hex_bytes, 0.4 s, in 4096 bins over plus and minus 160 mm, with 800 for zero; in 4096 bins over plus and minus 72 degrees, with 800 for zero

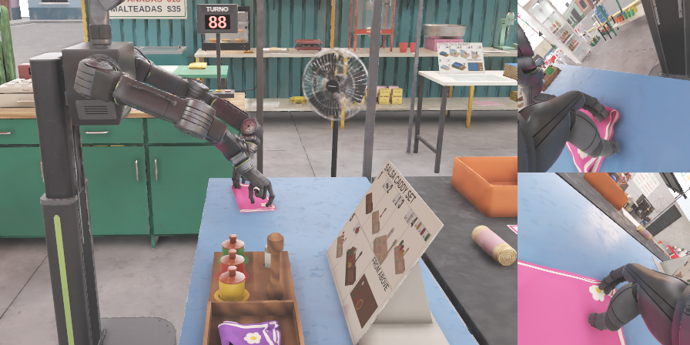R 6 657 1734, -3 100 1, 94 3 -34, 39, tips 12 13 104, 19 65 106, 5 65 105, -8 34 56, -17 33 50. L -66 657 1921, 2 100 4, 34 -4 94, 40, tips 12 -13 105, 20 -65 105, 6 -65 105, -8 -34 55, -18 -33 50. Base. Camera 670, 0 31 95, 100 0 0

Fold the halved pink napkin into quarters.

8A48267FC8057F266A7FB80080080080080080080080E8018008008008008008009776C27F37FC8166687D38008008008008008008037F680C800800800800800800800800800
